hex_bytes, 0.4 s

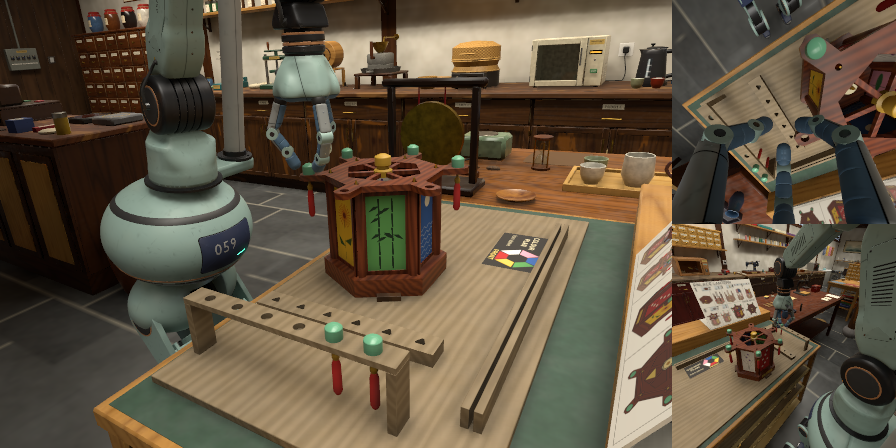R -48 160 698, -2 100 0, 100 2 -4, 31, tips 0 -23 146, 20 11 146, -21 11 146. Base. Camera 1212, -2 36 93, 100 6 0

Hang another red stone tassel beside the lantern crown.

3458BE81B7E080A7FFC88800800800800800800800800800800800800
